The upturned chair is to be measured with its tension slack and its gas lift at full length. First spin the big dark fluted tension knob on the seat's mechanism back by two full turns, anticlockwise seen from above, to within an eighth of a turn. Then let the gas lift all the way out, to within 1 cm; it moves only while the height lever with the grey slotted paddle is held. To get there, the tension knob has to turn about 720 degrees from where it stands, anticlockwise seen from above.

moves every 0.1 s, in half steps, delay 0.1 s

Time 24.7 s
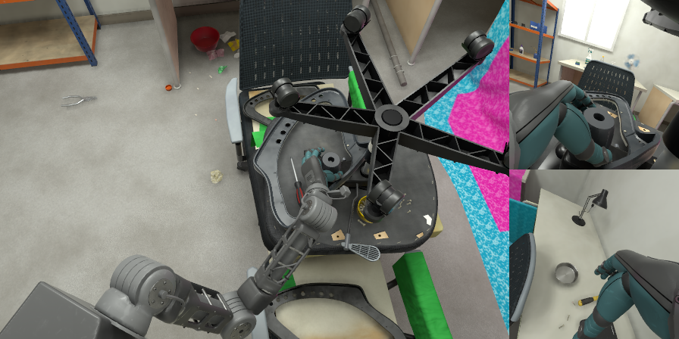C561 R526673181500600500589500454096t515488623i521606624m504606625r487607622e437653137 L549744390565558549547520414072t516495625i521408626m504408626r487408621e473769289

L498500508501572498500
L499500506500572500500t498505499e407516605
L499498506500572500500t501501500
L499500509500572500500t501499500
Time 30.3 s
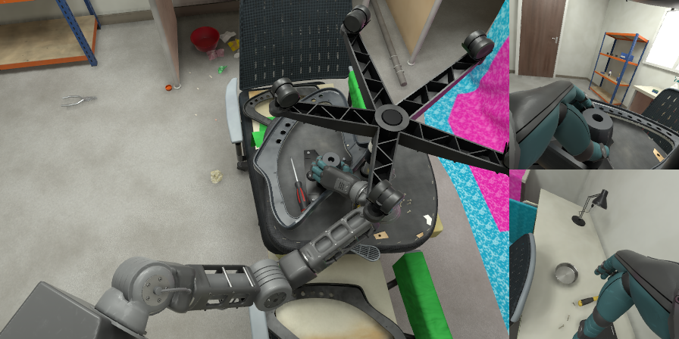C561 R526674181500600500589500454096t515488623i521606624m504606625r487607622e437653137 L549743390494558581598520492053t515489624i521422625m504420626r488423622e502746303

hold
L501502498
hold
L501502498
L501500498500500500500
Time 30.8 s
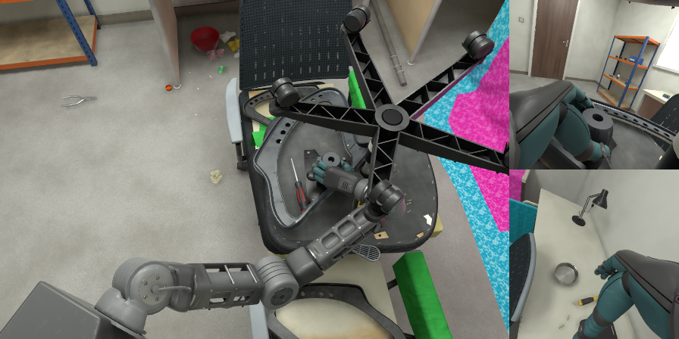C561 R526674181500600500589500454096t515488623i521606624m504606625r487607622e437653137 L549743390489558581598521498053t516489624i521422625m504420626r488423622e506740303

hold
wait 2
Lt502468494i500516497m500511498r500505499
L501502498499504502500t500492500i500504500m500503500r500501500e501502487
L499504497499512502500t500501500i500499500m500499500r500498500e497512470
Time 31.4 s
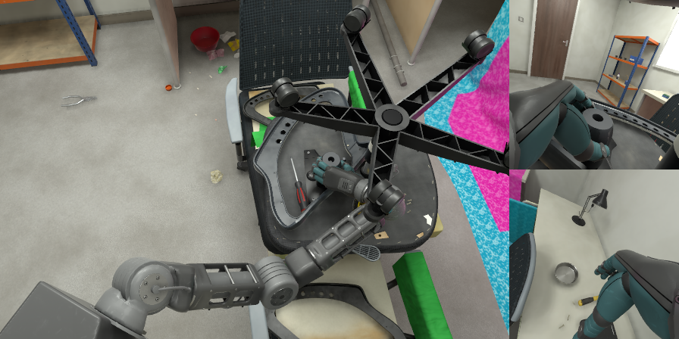C561 R526674181500600500589500454096t515488623i521606624m504606625r487607622e437653137 L549743390490557581598520498054t515489624i521422625m504419626r487423622e506741302

L499506497497522501500t500503500i500497500m500497500r500496500
L497506498498538499500t499507499i500494500m500494500r500493500
L492506502500554500500t499513499i500486500m500486499r500487500
L489506503500572500500t499508500i499486499m500487499e412590460
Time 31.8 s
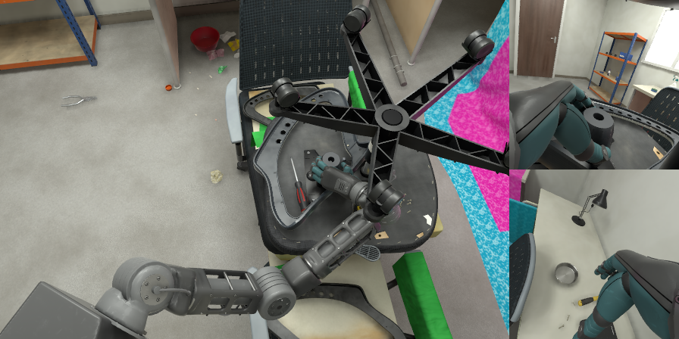C561 R526673181500600500589500454096t515488623i521606624m504606625r487607622e437653137 L550743389506558581596520479065t516495624i521415626m504414626r487417622e499750294

L490504506500584500500t499502500i500494499m500496499e398588468
L491504504500592500500t497500500i500502500m500503500r500499500e394578474
L492504502500592500500t496501500e399564489
L493502503503584499500
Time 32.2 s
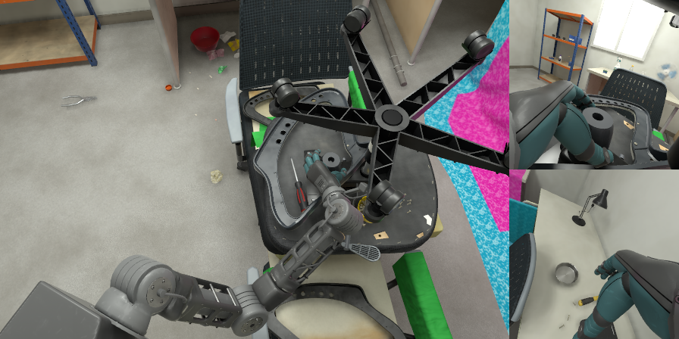C561 R526674181499600500589500454096t515488623i521606624m504606625r487607622e437653137 L549744390549559565569520430073t517495625i521407625m504407625r487408622e480765289

L496500507503578499500t496504499e411542540
L496500507501574498500t497505499e409534567
L496500507501572498500t497506499e406524588
L498500508501572498500e405512602
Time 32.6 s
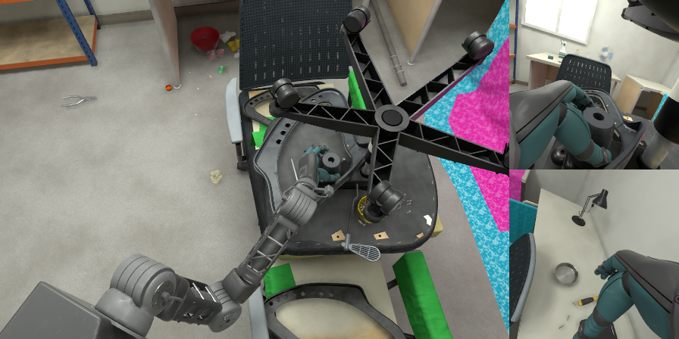C561 R526673181500600500589500454096t515488623i521606624m504606625r487607622e437653137 L549744390575558531524521405073t514496624i521408626m504408625r487408622e462772300

L499500509500572500500t501501500e407498614
L499498509500572500500e411482619
L499498509500572500500e419466617
L501498510498572499500t501499500
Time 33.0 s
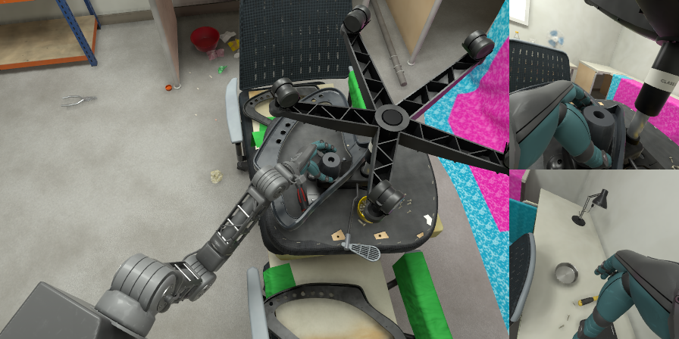C561 R526674181500600500589500454096t515488623i521606624m504606625r487607622e437653137 L549744389581559492476521405076t514499624i521408626m504408625r487408622e444770323

L504500509498574499500
L506500510498578499500
L506498510499586497500
L507494509499586497500
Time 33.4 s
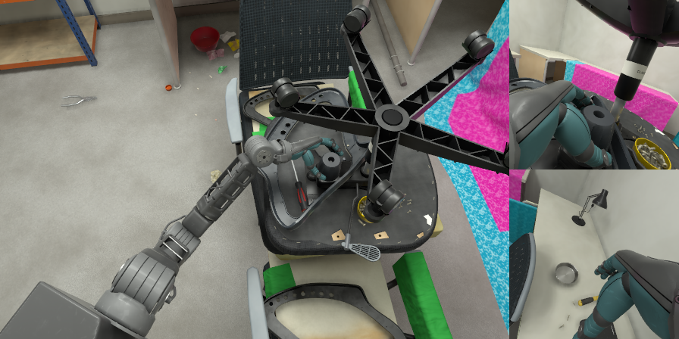C561 R526674181500600500589500454096t515488623i521606624m504606625r487607622e437653137 L550744389566559453432520430075t515498624i521408626m504408625r487408622e441757343

L508494507499584497500
L510496503501576498500
L509496501501568498500
L506498501501556498500
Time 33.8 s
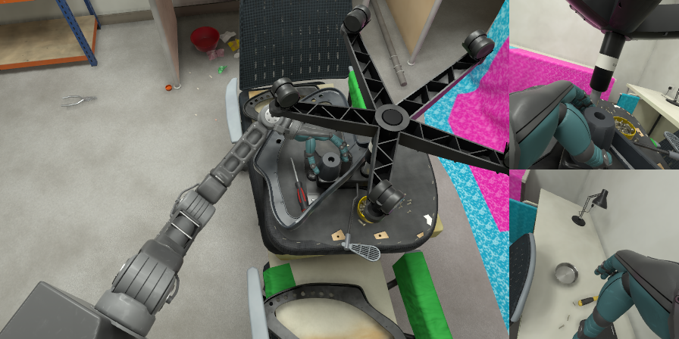C561 R526674181500600500589500454096t515488623i521606624m504606625r487607622e437653137 L550744389535558426406520472075t515498624i521408626m504408625r487408622e453744354

L503500502500542500500
L502502501500526500500
L500502500
hold
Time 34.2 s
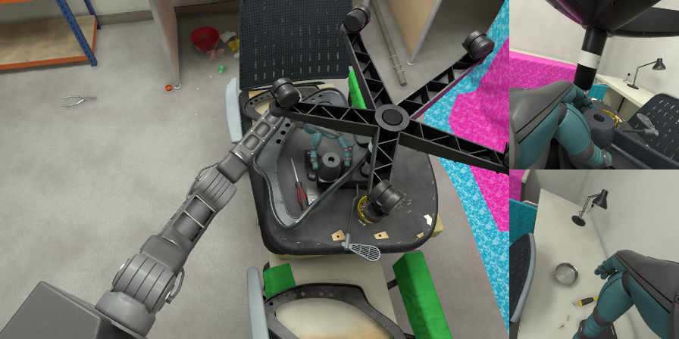C561 R526673181500600500589500454096t515488623i521606624m504606625r487607622e437653137 L550743389510558419402521503075t515498624i521408626m504408625r487408622e468726361

L498502499501500503500
hold
L502500501t500493500i500505500m500506500r500505500
Lt500487500i500511500m500512500r500511500
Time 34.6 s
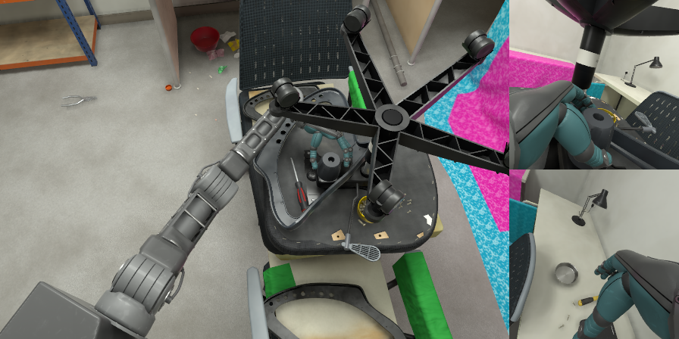C561 R526673181500600500589500454096t515488623i521606624m504606625r487607622e437653137 L550744389509558419402520504075t515498624i521408626m504408625r487408622e468726361

Lt500487500i500511500m500512500r500511500
Lt500501500i500511500m500512500r500512500
Lt500499500i500508500m500501500
Lt501482499i500507499m500505499r500503500
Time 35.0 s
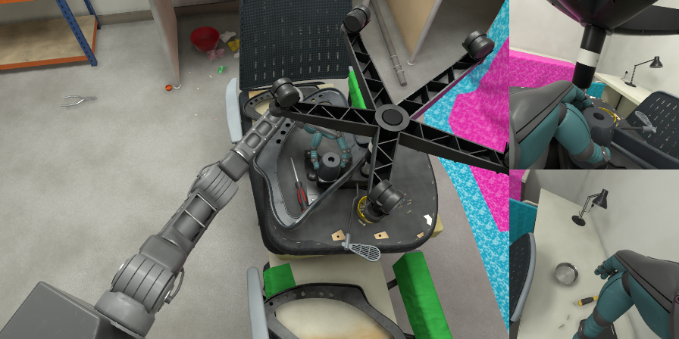C561 R526674181500600500589500454096t515488623i521606624m504606625r487607622e437653137 L550744389509558419402520503059t515494624i521421626m504420626r487422622e468726361

Lt502461493i499513497m500507497r500499500
Lt504449486i499520495m500512496r500501499
L502500501501498498500t503453487i499522495r501507498
L502500501501488498500t503453486i500526494m500517496
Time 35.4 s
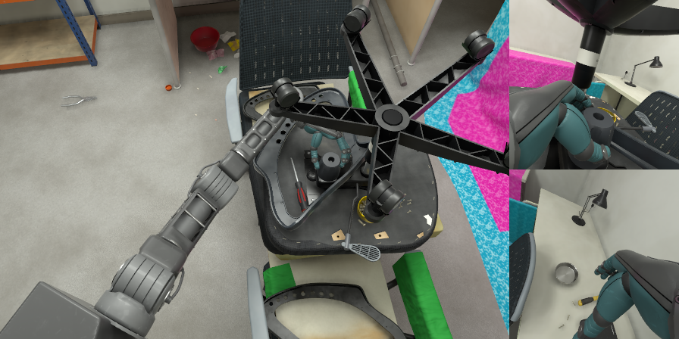C561 R526674181499600500589500454096t515488623i521606624m504606625r487607622e437653137 L550744389509558419402520504055t516489624i521421625m504419625r487422622e468726361

L500500500500474500500
L497502501500458500500t502452485i499525494
L496502500500444500500
L494502499498432499500
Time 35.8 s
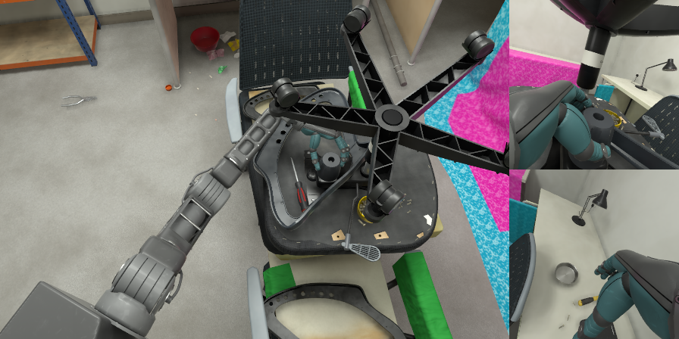C561 R526674181500600500589500454096t515488623i521606624m504606625r487607622e437653137 L550744389524559423403520485054t517490625i521422625m504420625r488423621e456741356

L492502498498422499500
L492502498500416500500
L493504496499410502500e424576420
L494502494500414500500e445562423
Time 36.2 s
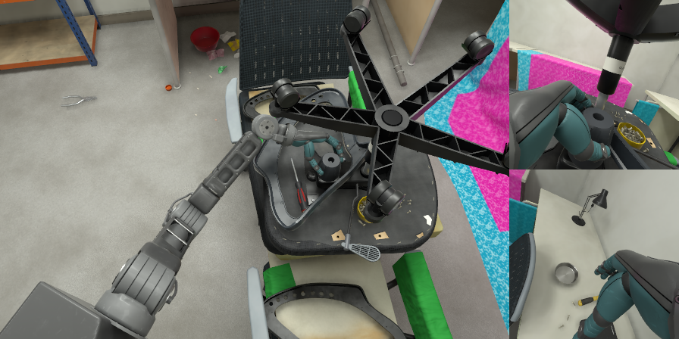C561 R526673181500600500589500454096t515488623i521606624m504606625r487607622e437653137 L550744389560559446424520438054t516490625i521422625m504420625r488423621e439757343

L494502494498420499500e472552425
L496500495500426500500e509548419
L497500493500428500500
L499502495500428500500
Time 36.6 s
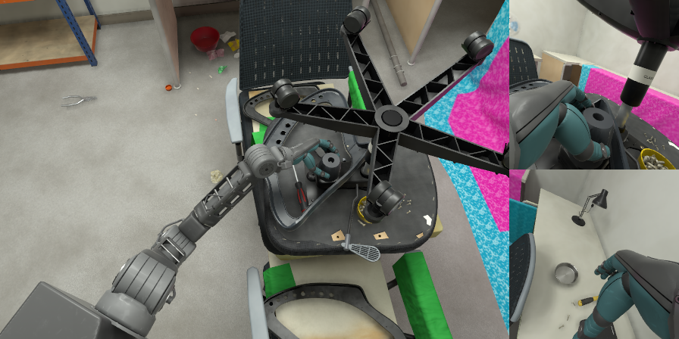C561 R526673181500600500589500454096t515488623i521606624m504606625r487607622e437652137 L549744389580559484467521408054t516489624i521422625m504420625r488423621e439768327

L499502495499428502500e578534404
L499502495499426502500e563516437
L500502493501424503500e553502469
L501502494501418503500e574494470
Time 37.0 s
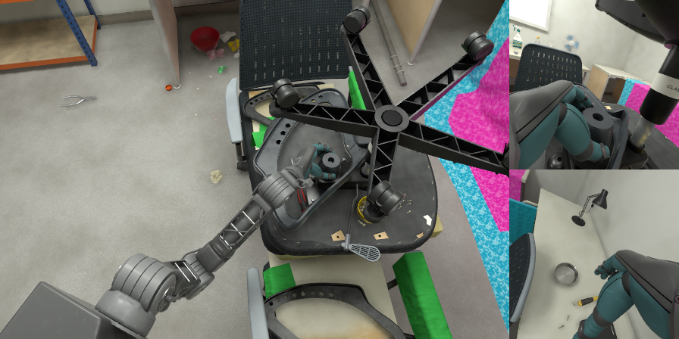C561 R526673181500600500589500454096t515488623i521606624m504606625r487607622e437653137 L550744389579558518508520402054t515489624i521422625m504419625r488422621e450772314

L501502494501414503500
L504502493499410502500e620472459
L506500494502408501500e630454465
L508500495501406503500
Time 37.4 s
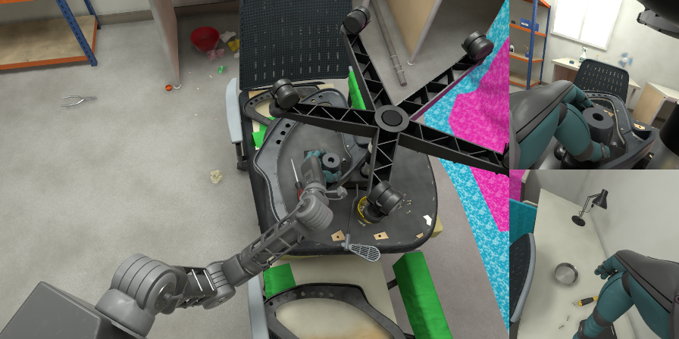C561 R526673181500600500589500454096t515488623i521606624m504606625r487607622e437653137 L550744389552558562565520427054t515489624i521422625m504419625r488422621e474767305

L508498495501408503500
L507496497501416503500e622408491
L507498497501430503500e611402482
L507498497499446502500e585410486
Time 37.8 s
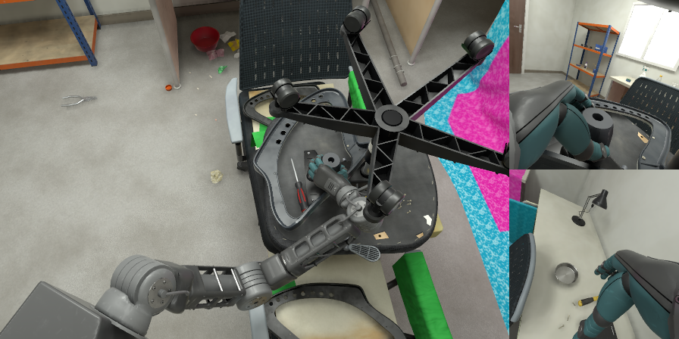C561 R526674181500600500589500454096t515488623i521606624m504606625r487607622e437653137 L549744390513558581593520470054t515489624i521422625m504419625r487422621e493755304

L505500499499462502500t502453485m501517496r500507499e559426498
L503500499499478502500
hold
hold
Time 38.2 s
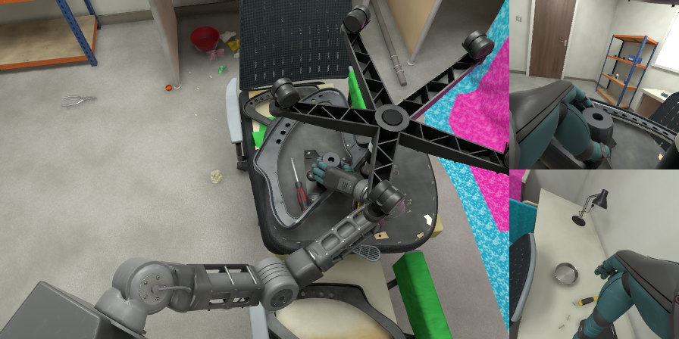C561 R526673181500600500589500454096t515488623i521606624m504606625r487607622e437653137 L549743390489558581598520498054t515489624i521422625m504419626r487422622e506740302

L501500491t501462491i500521496m501514497r501506499e502498489
L502498480499502502500t500485498i500508499m500506499r500502500e504500477
L504494465498504503500t500501500i500499500m500499500r500499500e505500461
L508490447497506505500t499503500i499497500m500497500r500497500e506498447
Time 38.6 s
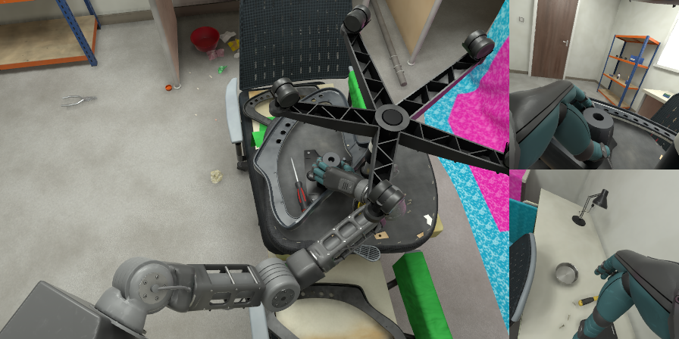C561 R526674182500600500589500454096t515488623i521606624m504606625r487607622e437653137 L549743389490558581598521498055t516490625i521421626m504418626r487422622e507740299

L512488433494510506500t498504500i499496500m500495500r500494500e504498435
L512488433493514508500t499513499i499488499m500487499r500487500e497506438
L512484437493518512500t499510499i500490499m500492499
L514484436491522515500t500504500i500494500
